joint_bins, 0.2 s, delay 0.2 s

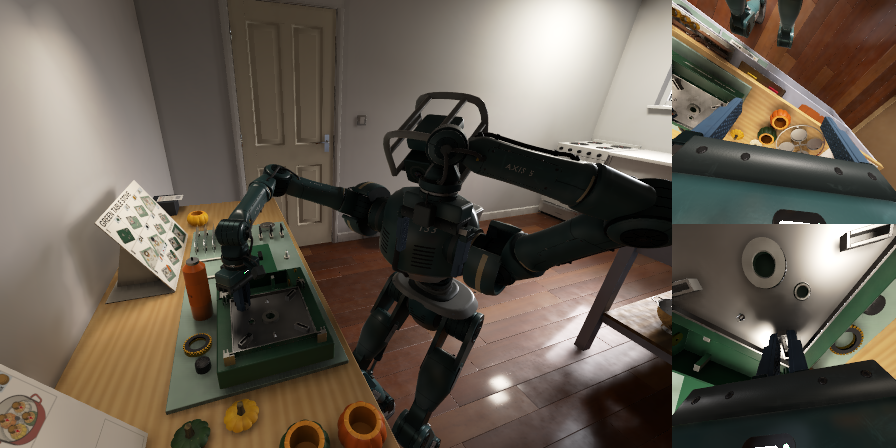R joints 114 36 -117 84 -68 80 -71, 524 -205 91, -1 2 -100, 92 38 0, 12. L joints 155 42 -110 107 142 -102 62, 309 171 327, 0 0 -100, 0 100 0, 110. Torso joints 315. Base. Camera 777 419 618, -62 -67 -42, -74 67 2

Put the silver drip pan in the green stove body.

128 127 127 128 126 128 129 62 128 128 128 128 128 128 128 255 128 128 128 128
